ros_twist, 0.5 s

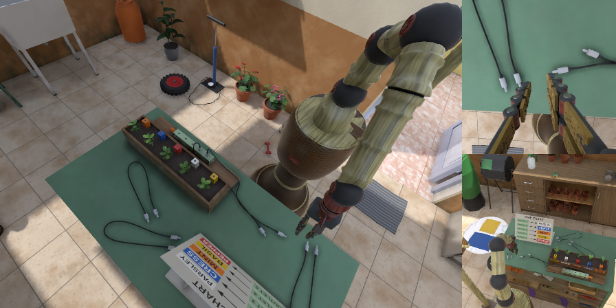R 523 244 120, 17 7 -98, 20 -98 -4, 26. Base. Camera 908 141 920, -43 -34 -84, -73 68 9

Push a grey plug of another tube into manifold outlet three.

twist: {linear: {x: 0.009, y: 0.125, z: -0.105}, angular: {x: -0.14, y: 0.26, z: 0.24}}
gripper: {position: 0.026}
cmd_vel: {linear: {x: 0.000, y: 0.000}, angular: {z: 0.000}}
